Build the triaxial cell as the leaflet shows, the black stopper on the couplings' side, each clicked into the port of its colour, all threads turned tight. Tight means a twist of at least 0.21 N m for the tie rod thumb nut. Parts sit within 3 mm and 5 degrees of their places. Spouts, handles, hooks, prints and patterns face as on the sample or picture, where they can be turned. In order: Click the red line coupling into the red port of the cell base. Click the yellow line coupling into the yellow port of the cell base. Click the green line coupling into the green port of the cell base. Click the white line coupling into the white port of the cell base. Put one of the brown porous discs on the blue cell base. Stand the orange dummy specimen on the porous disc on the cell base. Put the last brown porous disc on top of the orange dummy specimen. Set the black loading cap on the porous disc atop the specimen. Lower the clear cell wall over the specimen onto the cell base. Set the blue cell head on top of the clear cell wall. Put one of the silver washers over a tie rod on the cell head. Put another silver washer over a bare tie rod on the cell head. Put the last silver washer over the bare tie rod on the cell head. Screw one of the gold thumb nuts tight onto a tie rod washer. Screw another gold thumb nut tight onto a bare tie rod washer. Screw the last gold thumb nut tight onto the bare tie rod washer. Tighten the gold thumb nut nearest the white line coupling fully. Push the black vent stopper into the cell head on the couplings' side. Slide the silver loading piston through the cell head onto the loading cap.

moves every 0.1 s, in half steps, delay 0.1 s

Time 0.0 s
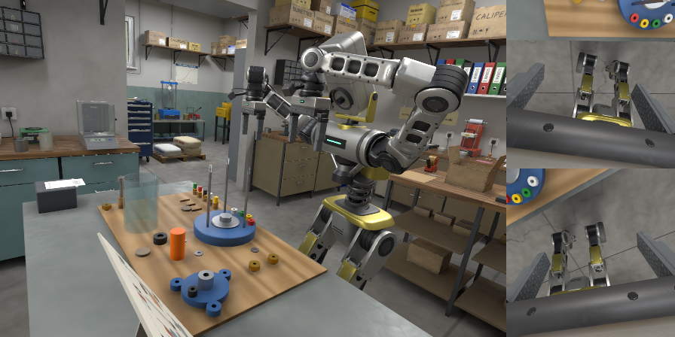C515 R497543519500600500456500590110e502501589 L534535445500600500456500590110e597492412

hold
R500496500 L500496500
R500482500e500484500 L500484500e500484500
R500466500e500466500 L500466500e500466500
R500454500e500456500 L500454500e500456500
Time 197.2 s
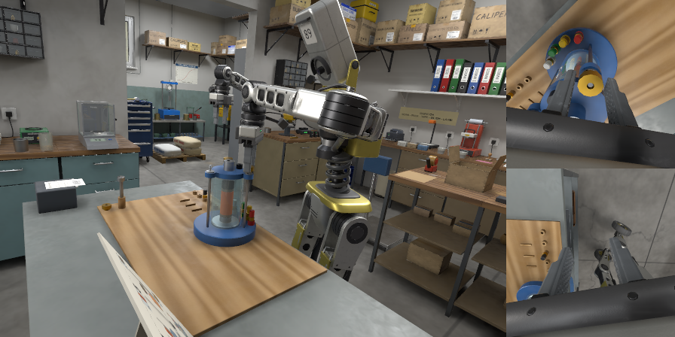C515 R461541578500600500559500581047e509508627 L498557453500600500499500400037e542508397

L500500500500388500500
L500500500500388500500
L500500500500388500500
L500500500500388500500
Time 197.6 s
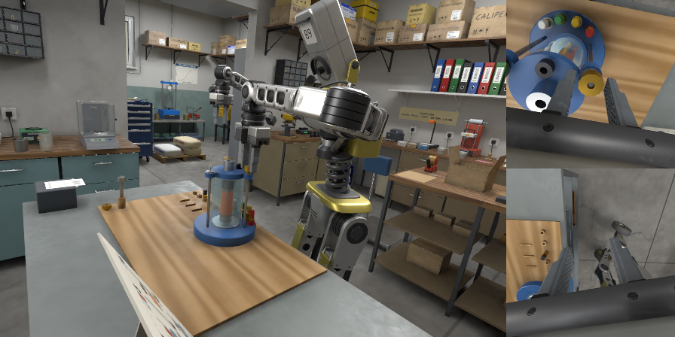C515 R461541578500600500559500581047e509508627 L498557453500600500573500432037e543506397

L500500500500388500500
L500500500500388500500e503488501
L500500500500390500500
L500500500500400500500
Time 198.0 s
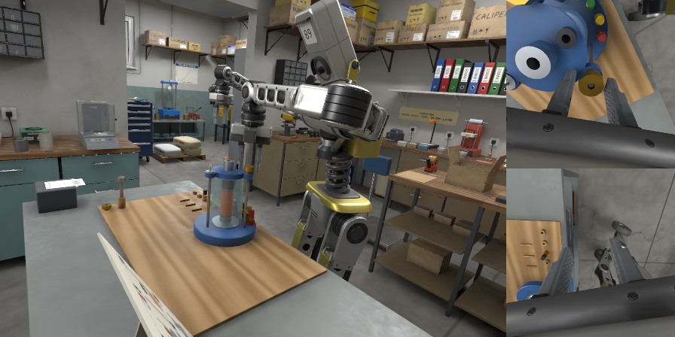C515 R461541578500600500559500581047e509508627 L498557453500600500600500507037e543504397

L500500500500438500500
hold
L500500500500496500500
hold
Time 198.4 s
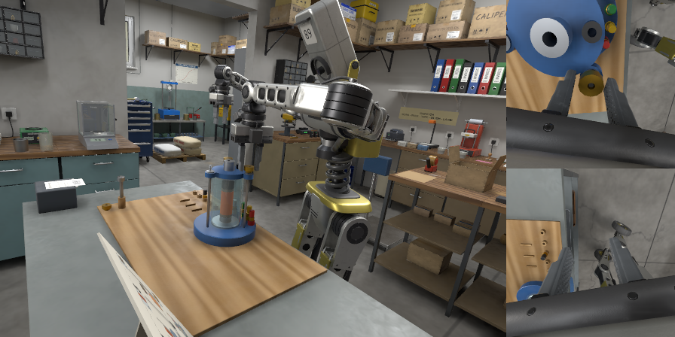C515 R461541578500600500559500581047e509508627 L498557453500600500594500534037e543504397

hold
L500500500500544500482
L500500500500588500500
L500500500500608500500
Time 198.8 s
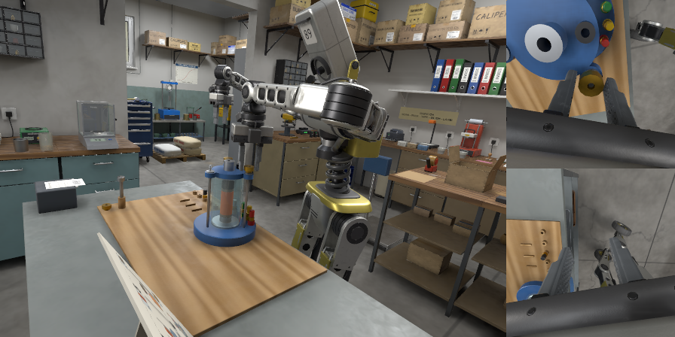C515 R461541578500600500559500581047e509508627 L498557453500600500600500504028e543505397

L500500500500610500500e498502501
L500500500500612500500
L500500500500612500500
L500500500500612500500
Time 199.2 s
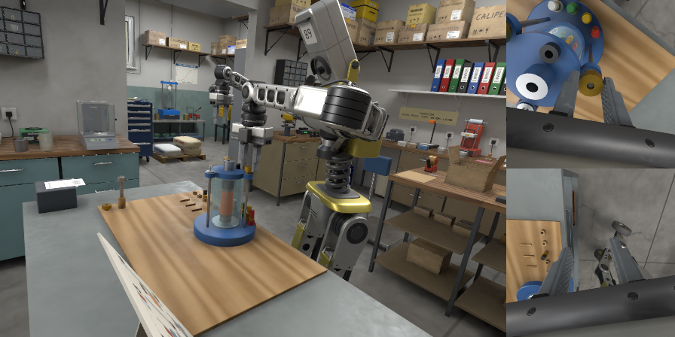C515 R461541578500600500559500581047e509508627 L498557453500600500571500430028e543506397

L500500500500614500500
L500500500500614500500e498502501
L500500500500612500500
L500500500500612500500
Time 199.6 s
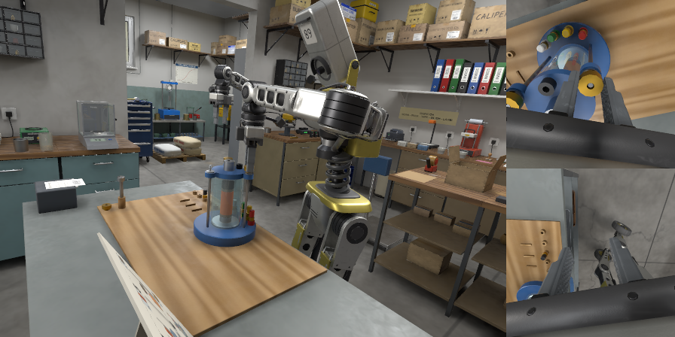C515 R461541578500600500559500581047e509508627 L498557453500600500495500400028e542508397

L500500500500612500500
L500500500500612500500
L500500500500612500500e500502500
L500500500500612500500
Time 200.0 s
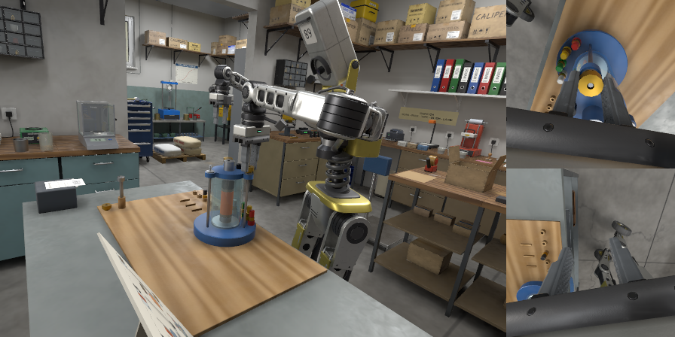C515 R461541578500600500559500581047e509508627 L498557453500600500423500436028e542509397

L500500500500612500500
L500500500500612500500
L500500500500612500500e500500500
L500500500500612500500
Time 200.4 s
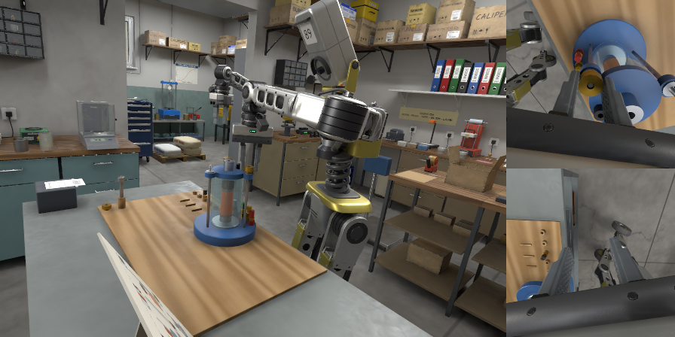C515 R461541578500600500559500581047e509508627 L498557453500600500401500513028e542510397

L500500500500612500500
L500500500500612500500
L500500500500612500500
L500500500500614500500
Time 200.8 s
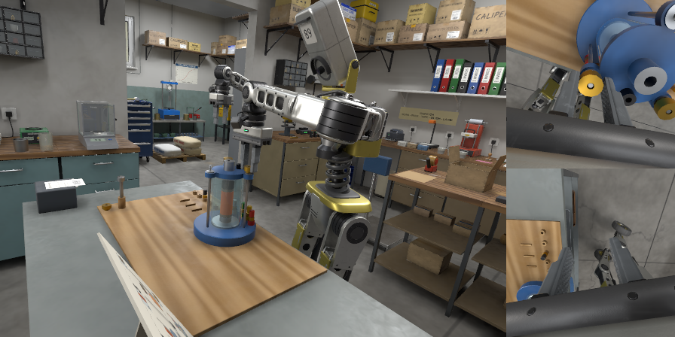C515 R461541578500600500559500581047e509508627 L498557453500600500443500582028e542512397

L500500500500614500500e500502500
L500500500500612500500
L500500500500610500500
L500500500500610500500
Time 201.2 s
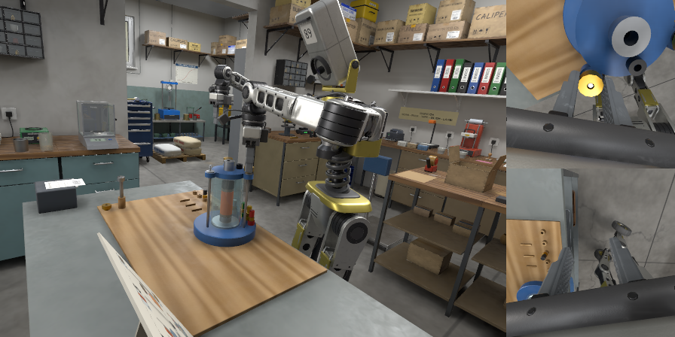C515 R461541578500600500559500581047e509508627 L498558453500600500522500598028e542513397

L500500500500600500500
L500500500500562500500
L500500500500524500500
hold
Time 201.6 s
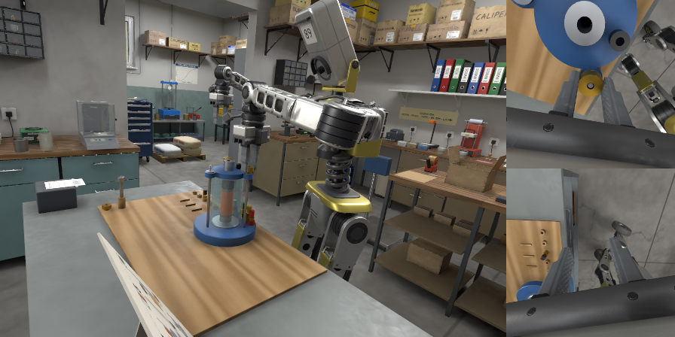C515 R461541578500600500559500581047e509508627 L498558453500600500565500576028e542514397

hold
L500500500500456500510e502492499
L500500500500412500509
L500500500500394500500
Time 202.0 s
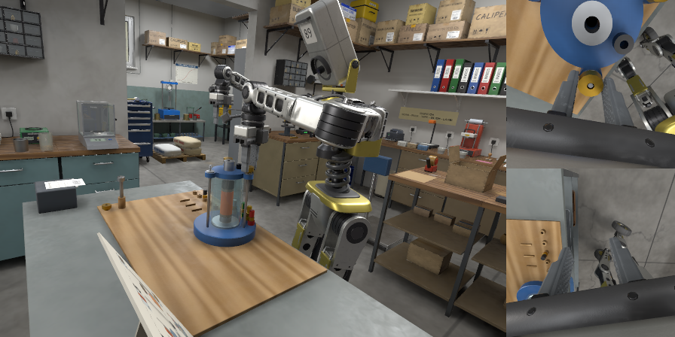C515 R461541578500600500559500581047e509507627 L498558453500600500538500592037e542513397

L500500500500390500500
L500500500500388500500e499490503
L500500500500388500500
L499500498500388500500
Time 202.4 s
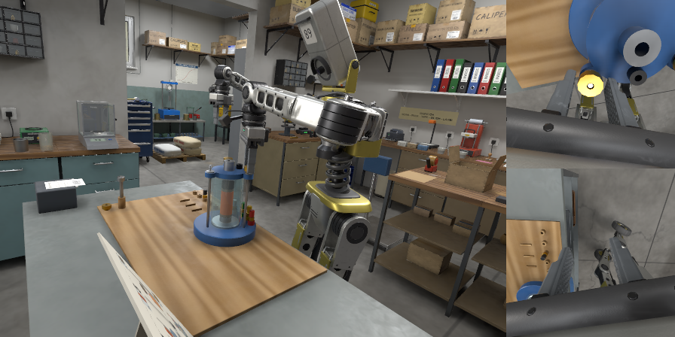C515 R461541578500600500559500581047e509508627 L498558453500600500459500591037e542512397

L500500500500388500500
L500500500500388500500
L500500500500388500500e502492499
L500500500500388500500
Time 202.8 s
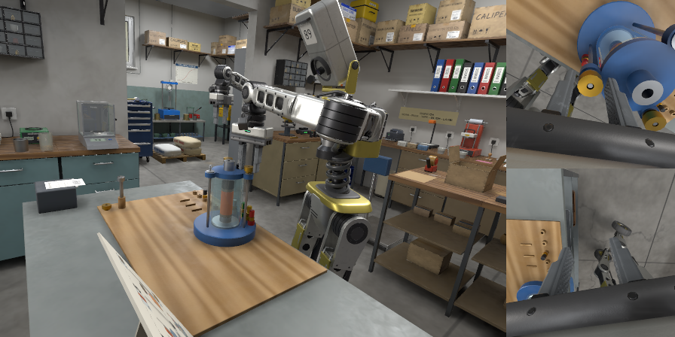C515 R461541578500600500559500581047e509508627 L498558453500600500405500531037e542511397

L500500500500388500500
L500500500500388500500e503490498
L500500500500388500500
L500500500500388500500
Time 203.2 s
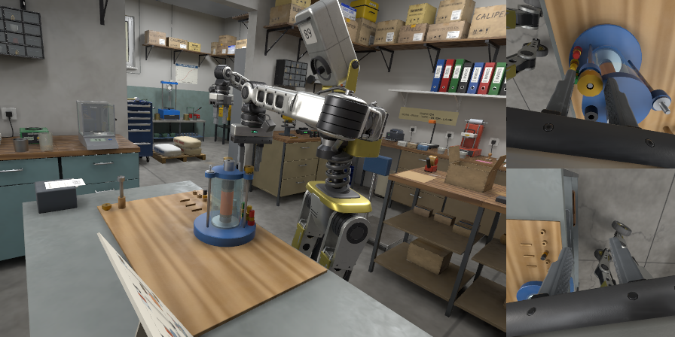C515 R461541578500600500559500581047e509508627 L498558453500600500413500451037e542509397

L500500500500388500500
L500500500500388500500
L500500500500388500500
L500500500500388500500e501488502
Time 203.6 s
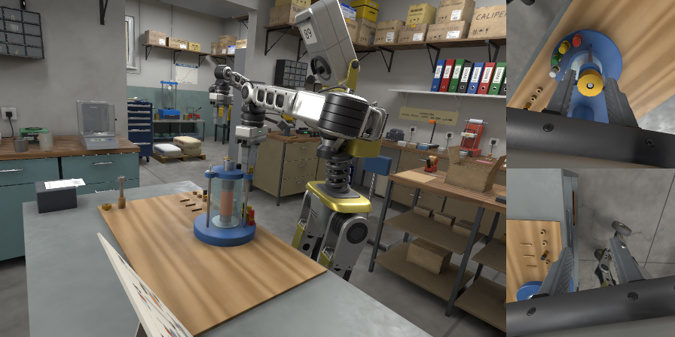C515 R461541578500600500559500581047e509508627 L498558453500600500478500403037e542509397

L500500500498388501500
L500498500498388501500
L501500502500388500500
L500500500500388500500
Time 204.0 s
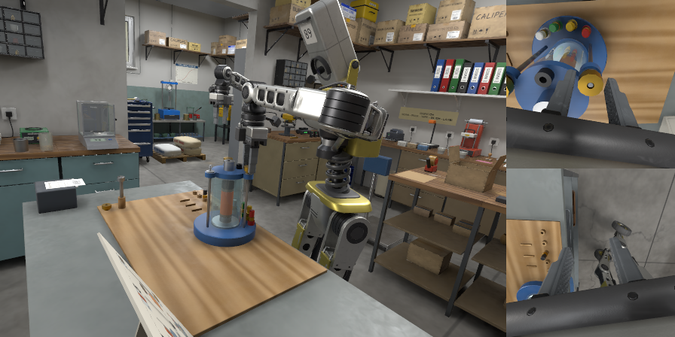C515 R461541578500600500559500581047e509508627 L498558453500600500557500418037e543507397

L500500500500388500500e501488502
L500500500500388500500
L500500500500388500500
L500500500500390500500
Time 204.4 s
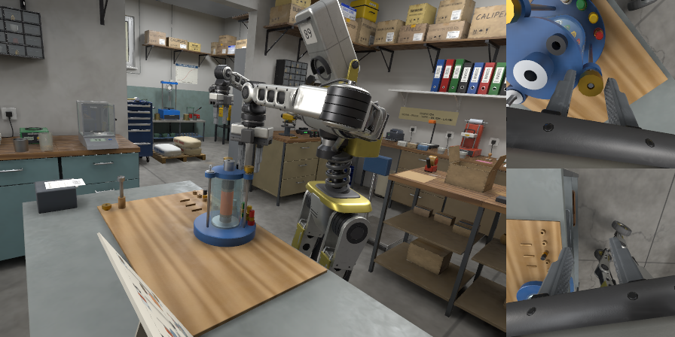C515 R461541578500600500559500581047e509508627 L498558453500600500599500486037e543505397

L500500500500400500500
L500500500500438500500
L500500500500478500500
L500500500500496500500
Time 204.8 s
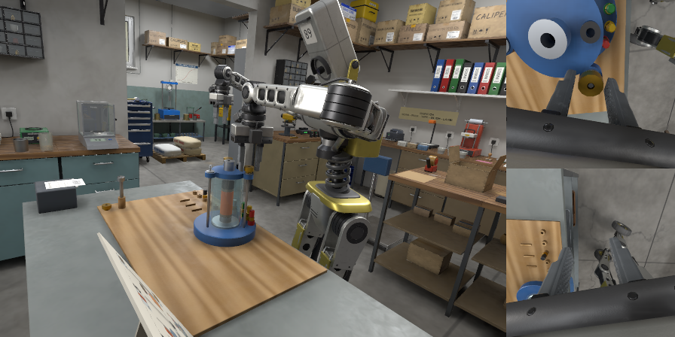C515 R461541578500600500559500581047e509508627 L498558453500600500594500534037e543505397

hold
hold
L500500500500532500482
L500500500500564500500e502498499
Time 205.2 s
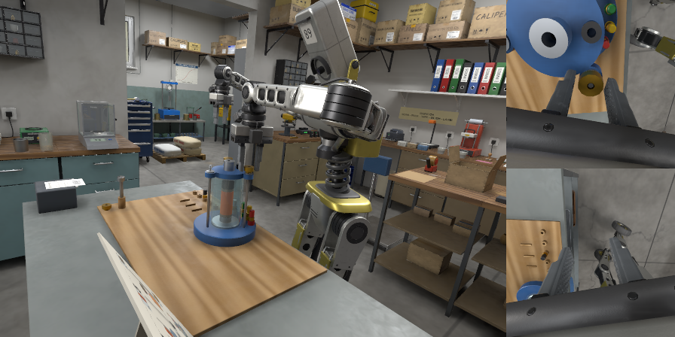C515 R461541578500600500559500581047e509508627 L498557454500600500597500526032e543505397

L500500500500588500500
L499500498500604500500
L499500498500610500500
L499500498500612500500
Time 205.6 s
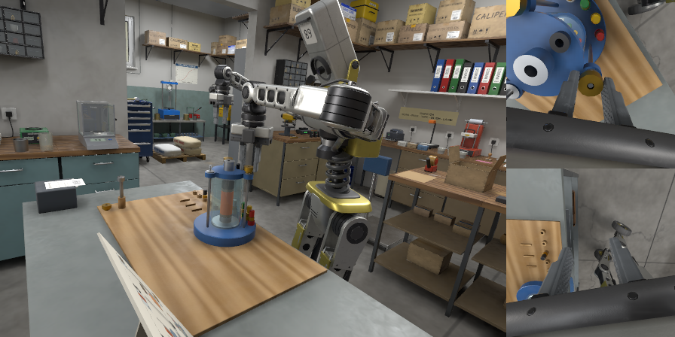C515 R461541578500600500559500581047e509508627 L498558454500600500589500455029e543506397

L499500498500612500500e498504501
L499500498500612500500
L497500499500612500500
L497500499500612500500
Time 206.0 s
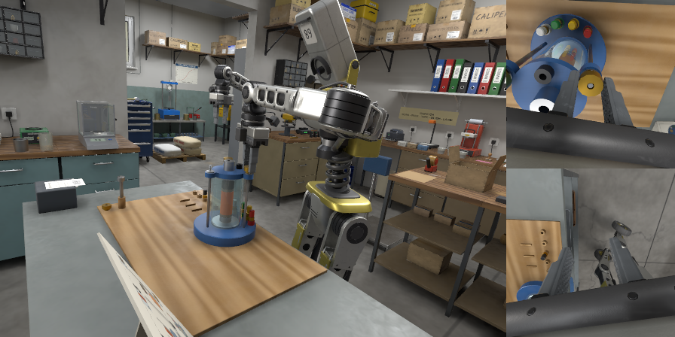C515 R461541578500600500559500581047e509508627 L498558453500600500527500404029e543508397

L498502501500612500500e498502501
L498502501500612500500
L498502501500612500500
L498502501500610500500
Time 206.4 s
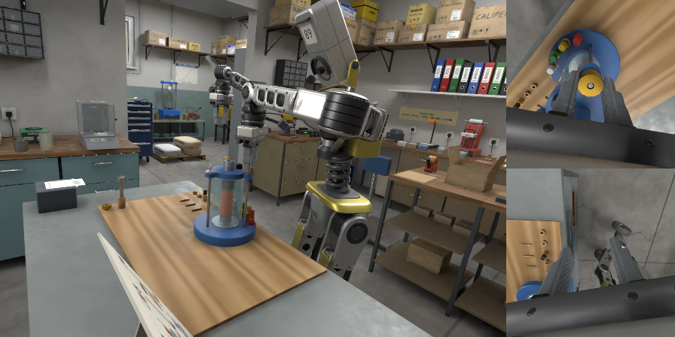C515 R461541578500600500559500581047e509508627 L498558453500600500448500415029e542509397

L498502501500598500500
L498502501500580500500
L498502501500560500500
L498500501500546500500e500496500
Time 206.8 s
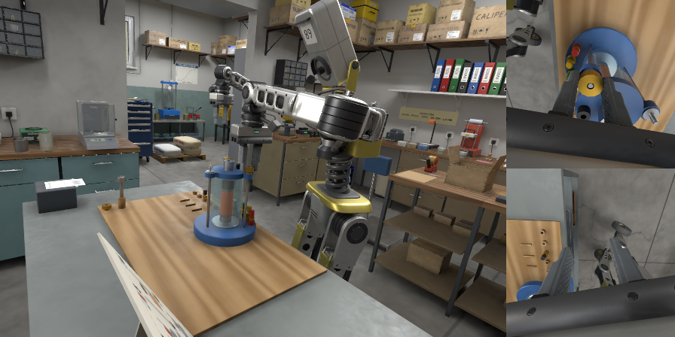C515 R461541578500600500559500581047e509508627 L498558453500600500409500460029e542510397

L498500501500548500500
L498500501500554500500
L498500501500556500500
L498500501500556500500
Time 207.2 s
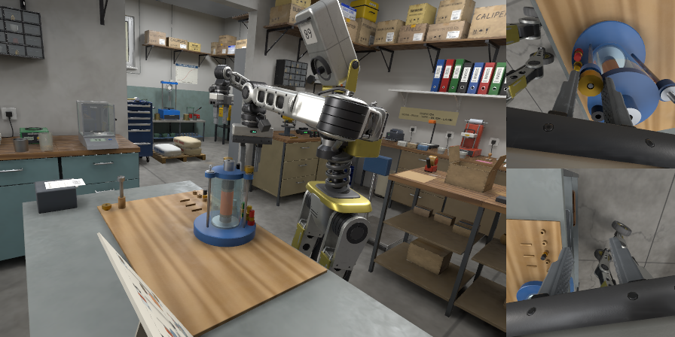C515 R461541578500600500559500581047e509508627 L498558453500600500400500497029e542510397

L500500500500556500500
L500500500500558500500
L500500500500558500500
L498500501500558500500
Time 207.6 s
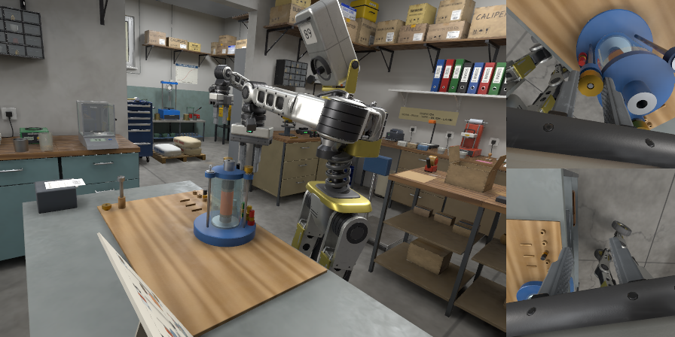C515 R461541578500600500559500581047e509508627 L498558453500600500407500538029e542511397

L500500500500558500500e500498500
L500500500500556500500
L500500500500542500500
L500500500500528500500
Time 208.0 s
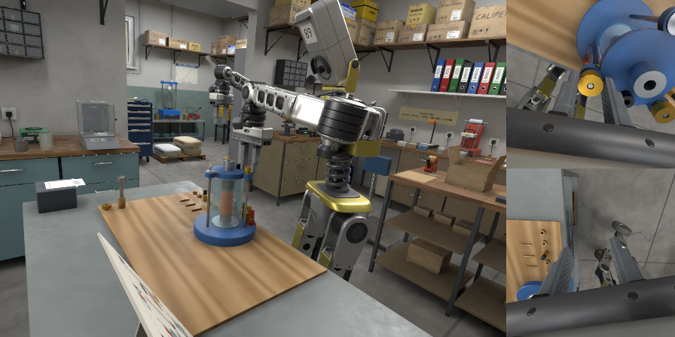C515 R461541578500600500559500581047e509507627 L498558453500600500427500569029e542511397

L500500500500522500500
L500500500500500500500
hold
hold
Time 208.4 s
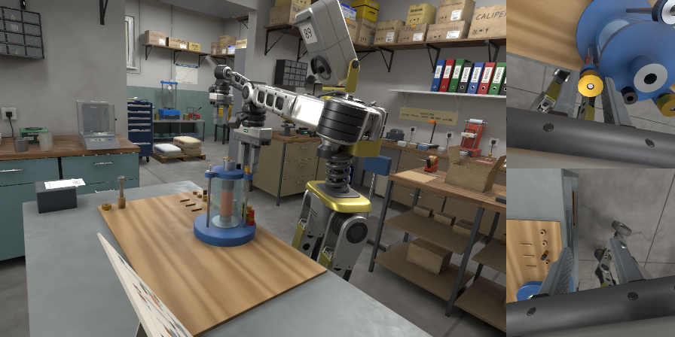C515 R461541578500600500559500581047e509507627 L498558453500600500431500572029e542512397

L500500500500496500500
hold
L500500500500498500500
L500500500500512500500
L500500500500534500500
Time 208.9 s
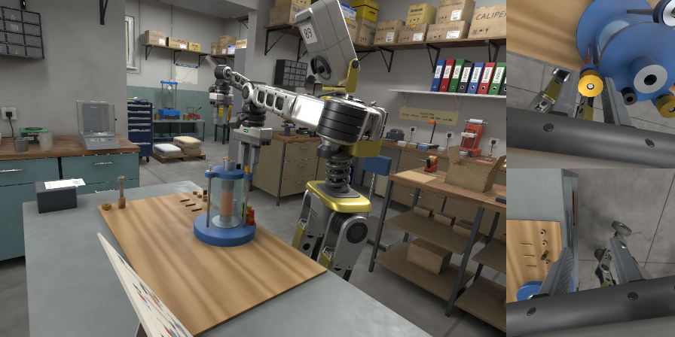C515 R461541578500600500559500581047e509507627 L498558453500600500432500574029e542512397

L500500500500556500500
L500500500500570500500
L500500500500578500500
L500500500500580500500
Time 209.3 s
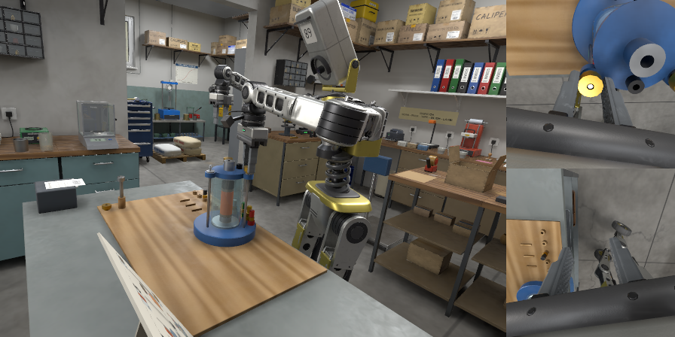C515 R461541578500600500559500581047e509507627 L498558453500600500472500596029e542513397

L502500499500574500500
L502500499498564501500e502494499
L502500499498542501500
hold
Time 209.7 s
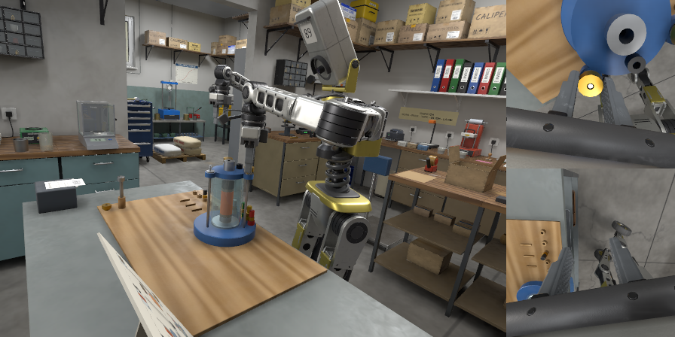C515 R461541578500600500559500581047e509507627 L498558453499600500516500599029e542513397

hold
L500500500500502500510
L500500500500502500509
hold
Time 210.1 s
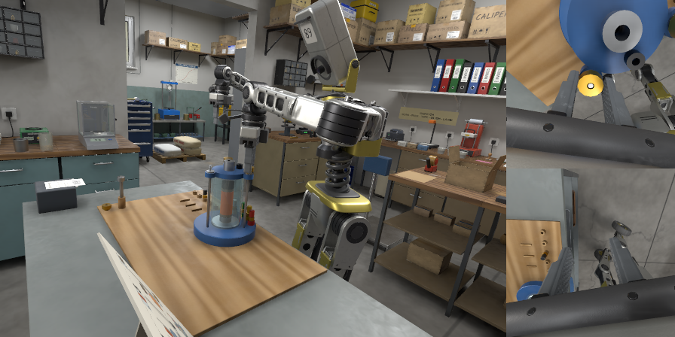C515 R461541578500600500559500581047e509507627 L498558453499600500517500599038e542513397

hold
R500500500500500500495
R500504507500502500500 L500492500
R501508518 L499480498
R500516537500506500500 L499464494500496500500
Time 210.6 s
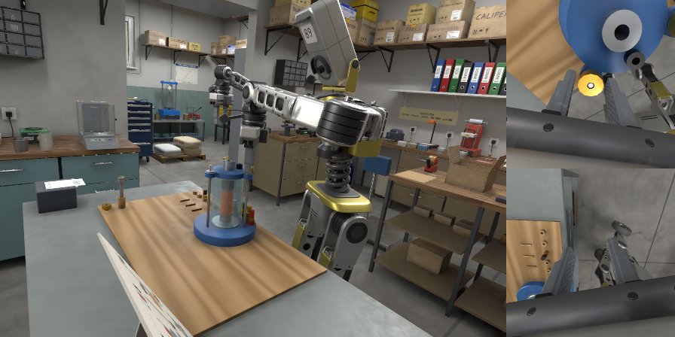C515 R461542579500600500559500581042e510508628 L498557453499600500517500598037e542512397

R501524557500510500500 L501450486500490500500
R501532578500514500500 L504454470500480500500
R501538590500516500500 L507468457500470500500
R499542595500518500500 L507482448499464498500
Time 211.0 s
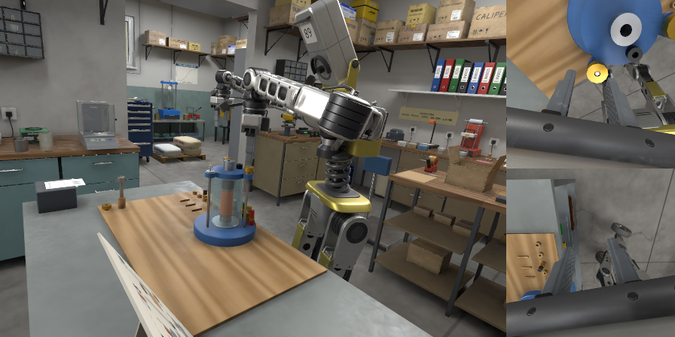C515 R461547592500600500566500575042e519512634 L498547449499600500507500600037e546509395

R500542597500518500500 L508490445499462498500
R501542598500518500500 L507494443500464500500
R501542598503518501500 L507492443500464500500
R500542597503518501500 L506492446500464500500
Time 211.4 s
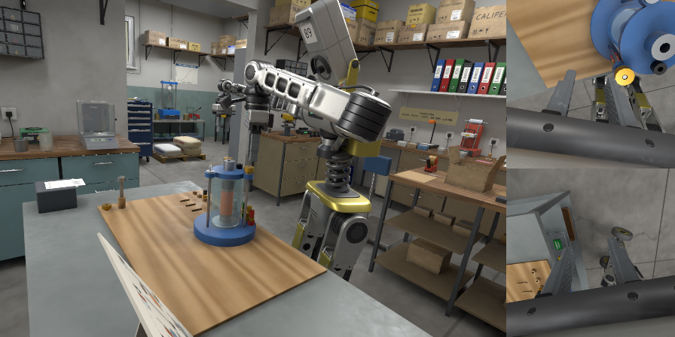C515 R462557613500600499575500566042e529515638 L500545437500600500479500598037e554509391

R499542595500518500500 L506492446500464500500
R498542598500518500500 L506492446500464500500
R500542597500516500500 L508492445499462498500
R500540597501516502500 L508492445499462498500
